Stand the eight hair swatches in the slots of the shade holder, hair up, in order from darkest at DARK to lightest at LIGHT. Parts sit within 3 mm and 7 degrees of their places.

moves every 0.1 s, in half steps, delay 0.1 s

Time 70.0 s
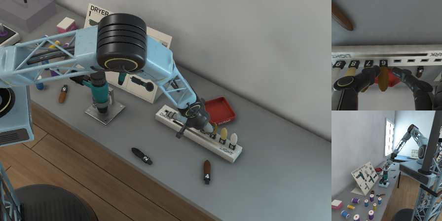C550 R530841521522591535422495562023t500475676i530624658m500521678r470624658e471680453

R442406554499524512500t500501500i500501499m500499500r500501500
R436418572499526512500t500505499i500499501m500495499r500499501
R429430582497528510500t500500501i500501499m500505502r500503498
R424442586496530512500
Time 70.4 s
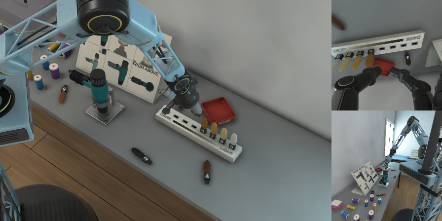C550 R520822531522592532433491574016t500477675i530624658m500517677r470623658e460660467

R421450586496530512500r500501499e435436615
R422460582496528509500e437448602
R421468576497526508500e438458593
R420474573497528508500e438464591
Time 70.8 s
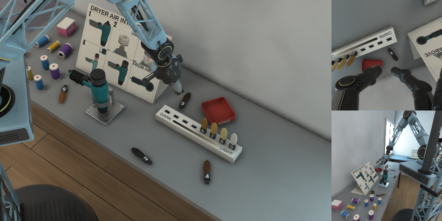C550 R504812547521594525451488586019t500477676i530623658m500520678r470624657e447647490

R419476572497528508500e437468585
R421480566497526508500e440472577
R420484561497526505500e440478570
R418488559497526505500e442482564
